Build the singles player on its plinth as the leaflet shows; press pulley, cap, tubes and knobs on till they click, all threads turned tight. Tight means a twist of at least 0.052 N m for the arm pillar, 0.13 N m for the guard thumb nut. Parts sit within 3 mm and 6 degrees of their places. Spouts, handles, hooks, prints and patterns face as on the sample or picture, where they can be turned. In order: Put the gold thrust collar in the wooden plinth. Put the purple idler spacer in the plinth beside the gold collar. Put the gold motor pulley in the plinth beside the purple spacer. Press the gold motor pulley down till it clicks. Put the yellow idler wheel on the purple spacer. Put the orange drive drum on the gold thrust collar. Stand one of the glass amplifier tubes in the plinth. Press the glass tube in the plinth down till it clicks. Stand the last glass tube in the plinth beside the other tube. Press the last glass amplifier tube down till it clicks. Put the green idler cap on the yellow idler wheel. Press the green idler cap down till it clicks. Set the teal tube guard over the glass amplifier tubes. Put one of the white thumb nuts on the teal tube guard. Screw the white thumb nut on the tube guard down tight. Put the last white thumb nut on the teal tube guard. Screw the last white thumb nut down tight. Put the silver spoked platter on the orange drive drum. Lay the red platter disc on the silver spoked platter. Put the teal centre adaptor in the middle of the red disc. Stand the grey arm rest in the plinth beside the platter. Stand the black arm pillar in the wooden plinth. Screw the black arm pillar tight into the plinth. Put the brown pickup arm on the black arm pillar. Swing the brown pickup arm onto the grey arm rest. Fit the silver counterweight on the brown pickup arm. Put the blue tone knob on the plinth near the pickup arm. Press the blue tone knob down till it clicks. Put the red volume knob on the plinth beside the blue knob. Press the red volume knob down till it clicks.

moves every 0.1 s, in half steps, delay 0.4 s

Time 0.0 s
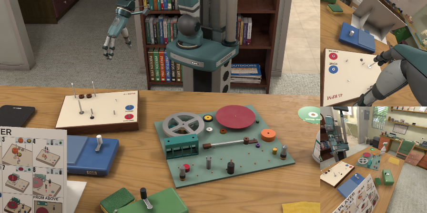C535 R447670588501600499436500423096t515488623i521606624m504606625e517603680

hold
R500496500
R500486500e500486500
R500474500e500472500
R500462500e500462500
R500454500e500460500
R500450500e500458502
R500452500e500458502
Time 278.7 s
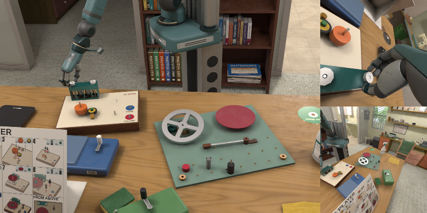C535 R391702587482598513441500419024t515527624i524567626m506565625e458582641

Ri499493500m501500500
Ri499493500m500501500
R503504504i499492499
Rt501508498i499493497m499495498
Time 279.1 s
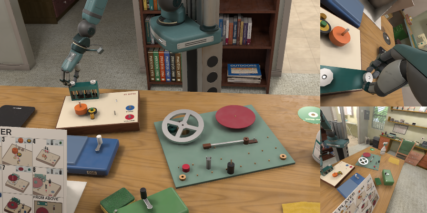C535 R390702587482598512441499419020t514527625i525563626m506560626e458582641

Rt502522494i497487495m499489496
Rt504533487i496481492m499484492
Rt504530488m500487493
Rt505530488i496481492m500486493
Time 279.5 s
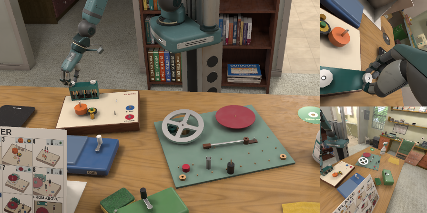C535 R391702587482598512441499419019t514527625i525561627m506561626e458582641

Rt506530488i496480492
Rt506531487
Rt507532486i495479491
R502504502497506495500
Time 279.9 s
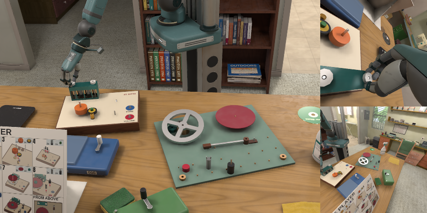C535 R391702587482598512441499419013t513531623i525560626m506557624e458582641

R500504502494514491500t507533485i494479491m498486493
R500504502492518489500
R499504504491522487500
R495504505489524488500
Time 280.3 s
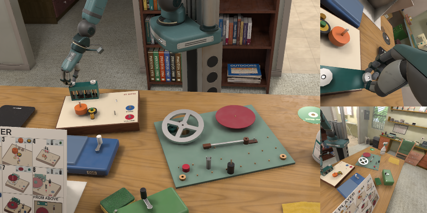C535 R390702587482598512441499420012t513531624i525560626m507557624e458582641

R495504505487524488500t512531486i496477490
R495504505487524488500
R495504507487524488500
R497506507486524491500
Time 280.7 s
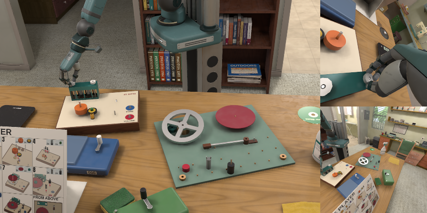C535 R391702587492599508430500428011t509533623i523560626m504557624e458582641

R499506506486524491500
R499506506486524491500
R499506506486524491500
R501508506486524491500t511531487i503479492m502487493
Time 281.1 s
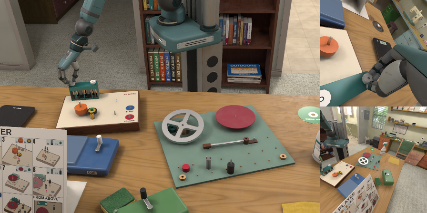C535 R390702587500600499419500441010t509533623i517561626m504555624e457583642

R501508506484524493500
R503512505487520495500
R506512499491514496500
R505512497495508497500
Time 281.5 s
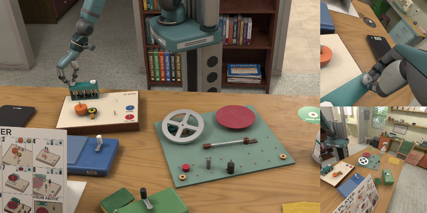C535 R390701587506599487409500458005t508537621i518559625m505555624e457582643

hold
hold
R505488497t509525489i499485493
R502464500t508517493i500491495m497491494
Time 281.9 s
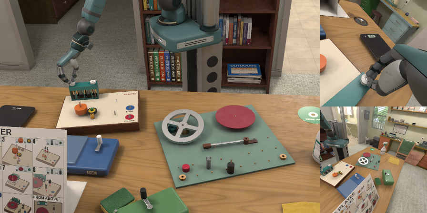C535 R390701588506598479405499467003t510538622i521555625m509556625e457582643

R500446500t506500500i501503499m498501498
R499444504500502500500t503483504i502516502m500513502
R496472503t502481505i502517503m501514503
Rt500486503i501511502m499510502
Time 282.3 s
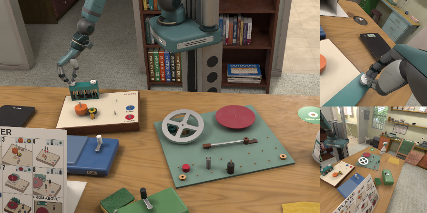C535 R390700588507598479405500468003t510538622i522555625m509556625e458582644

R500498500
hold
hold
hold
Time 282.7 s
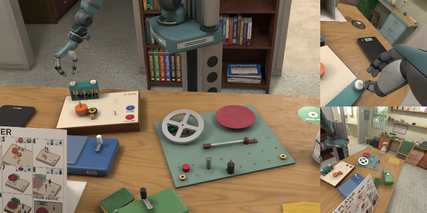C535 R389691589507598479405500468022t515529624i524566625m508566625e462577647

hold
R500502500
hold
R498500498
hold
R500500500
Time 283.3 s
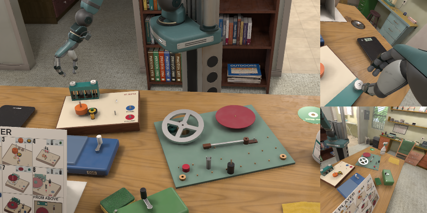C535 R389691589507598479405500469028t515525624i524568626m506568625e462577647

R502500500502496502500
R502502498505490505500
R502502498510484508500
R503502495514476509500
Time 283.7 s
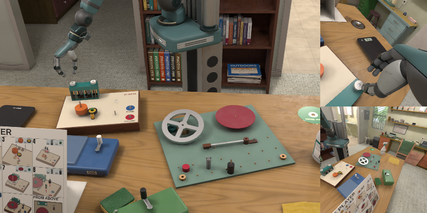C535 R389691589507598479405500469028t515525624i524568626m506568625e462578647

R505504495516472511500
R505504493519470513500
R505504493519470513500
R505504495517470513500
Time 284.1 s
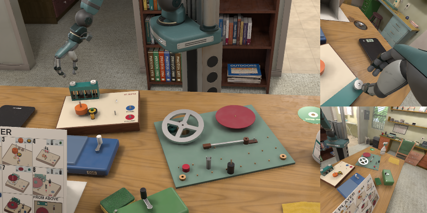C535 R389692589505598483407498462028t515525624i524568626m506568625e462578647

R505504495517470513500
R505504495519470513500
R505514495517470513500
R507528494515474511500
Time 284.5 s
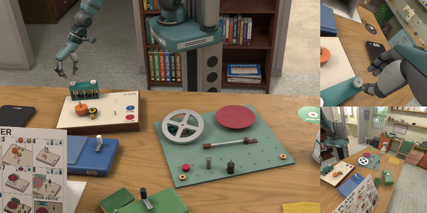C535 R390693588498600497418497442028t515525624i524568626m506568625e462578646

R505538497512480508500
R502542500
R500534500502496502500
R500516500
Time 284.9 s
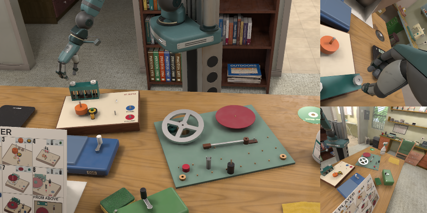C535 R391694587487599509434498425028t515525624i524568626m506568625e462579644

hold
R500502500t500505500i500494500m500495500
R500502500
Rt500505500i500494500m500495500
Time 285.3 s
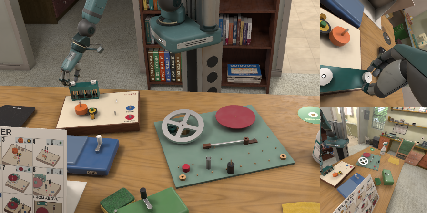C535 R391702587483598513441500419028t515525624i524568626m506568625e458582641

Rt500499500i500492499m500495500
Rt500499500i500491499m500495500
Ri500491499m500495500
Ri499491499m500495500
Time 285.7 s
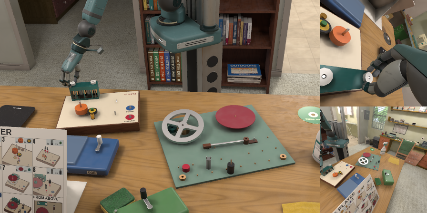C535 R391702587482598513442500419023t515528625i524566626m506564625e458583641

Ri499490499m500500499
Ri499490498
Rt500504499i499493498m500498499
Rt501518495i497488495m499491497
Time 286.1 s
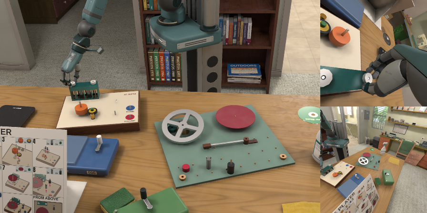C535 R391702587482598512442500419020t515526625i525563627m506559626e458582641

Rt503530490i496483493m499485494
Rt505538484i495477490m499482491
Rm499484492
Ri493478490
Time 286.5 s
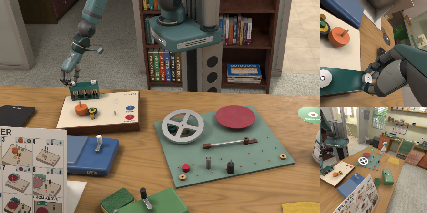C535 R391702586482598512441499419018t515526625i525560627m506558625e458582641

Rm501496498
R502508500500500498500t509530487i491476490m501499500
R494506501497506496500i498473488m501498499
R491506506494514493500t510530486i500475490m501497498
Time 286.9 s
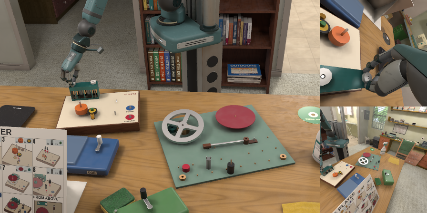C535 R391702587482598512441499419002t512533623i531557626m504543618e458582641

R493510506492520489500t508529487i497474490m500492497
R495510505489522488500
R495510505487524488500
R495510505487524488500t508530486i493474489m499490496
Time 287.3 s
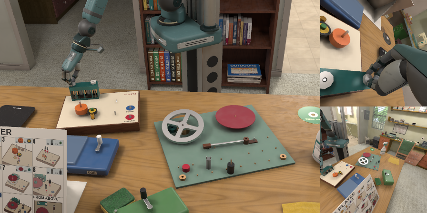C535 R391701586484598512439500420000t511538622i523559627m505546620e459582641

R495510505487524488500
R497512505487524488500t509531485i492474489m499490495
R499512504486524491500
R499512506486524491500
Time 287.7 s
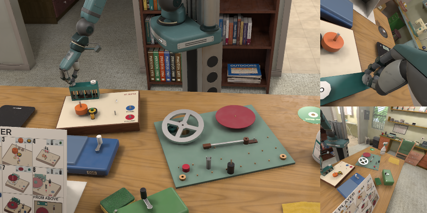C535 R391701587495600505426500433000t511538622i526557627m505545621e458582641

R499514506486526491500t508532485i491473488
R499514506484526491500i491474488
R501516506484524491500i493479491m499490495
R501516506486522493500
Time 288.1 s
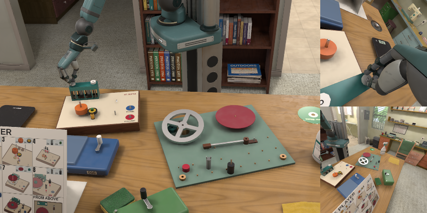C535 R391701587502600497417500444000t511537622i526556627m506545621e458582642

R501516504489518494500
R502516502491514494500
R502516502493510495500
hold
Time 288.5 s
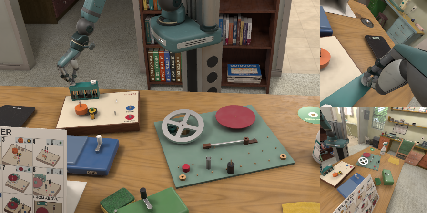C535 R390701587506599485409499459000t510538623i525550626m505545621e457582643

hold
R502502500t509531486i494484493
R502486500t508522491i496491495m500497498
R500468500t505503499i499505499m501512503
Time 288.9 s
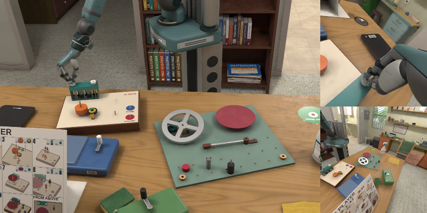C535 R390701588507598479406500467000t510537623i525549625m505545621e457582643

R498450500t504488502i499516500m501522504
R499458504t502485502i502517502m501519503
R496472503500502500500i500514501
R498486500
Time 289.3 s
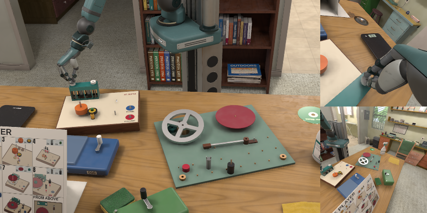C535 R390699588508598479405501467000t513540622i523545624m505547622e458581644

R500494500500500500500t500498500m500502500
Ri500502500
hold
R504502497t500494500i500506500m500505500
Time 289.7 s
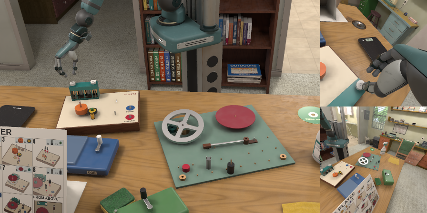C535 R390691588507597479405500468025t515527624i524566625m506567625e462577647

R522504487502492500500t500485500i500515500m500515500
R544508475504484501500
R568510462509476502500t500490500
R586514450511468502500
R595516446511464502500
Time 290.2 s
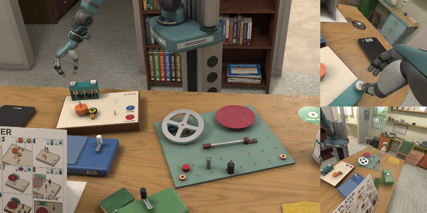C535 R390691588507597479405500468030t515525624i524569626m506569625e463577647

R597514444511464502500
R597514446511464502500
R595514446511464502500
R595514446509464502500
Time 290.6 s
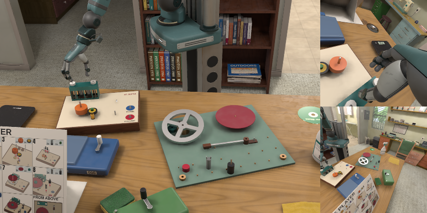C535 R404693581509599486412501452057t515511624i524583626m506583625e467576644

R595514446509464502500
R595514446509464502500
R596514448509464504500
R596514448507464505500
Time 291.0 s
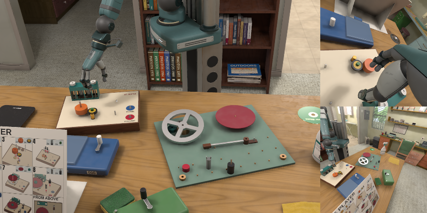C535 R424697570509600497428504431058t515510624i524583625m506583625e473576639

R596514448507464505500
R596514448509464504500
R596514448507464505500
R598516448507464505500
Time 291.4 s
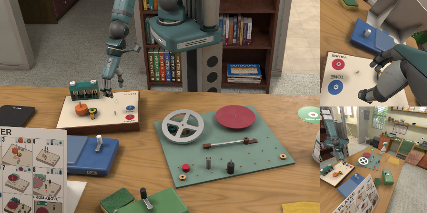C535 R443700560506600506450508414058t515510624i524583625m506583625e478577633

R598516450507464505500
R598514450507464505500
R600514447506464507500
R601516447506462507500
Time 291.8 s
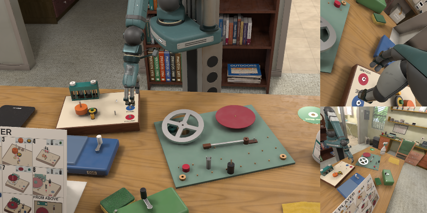C535 R462703549499599513474512404058t515510624i524583625m506583625e485580626

R604516448506464507500
R602516451505466505500
R591518455505470505500
R563528469503480504500
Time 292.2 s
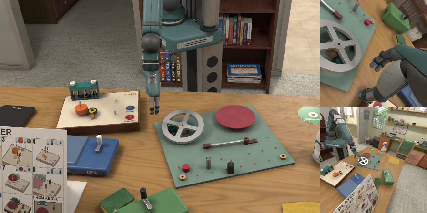C535 R482706538491598517501517401058t515510624i524583625m506583625e492585618

R532534485500490502500
R513522495
hold
hold
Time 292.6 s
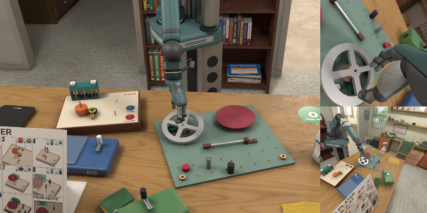C535 R504710527481596518527523406058t515510624i524583625m506583625e502594608

R500500502
hold
hold
hold
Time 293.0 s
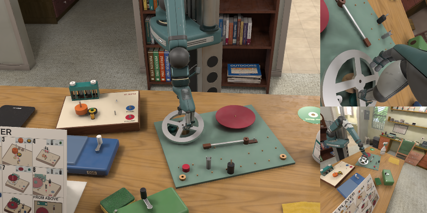C535 R507714526480596517529523407058t515510624i524583625m506583625e503596607

R500498502
hold
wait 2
R498516502498500500500
R499530504
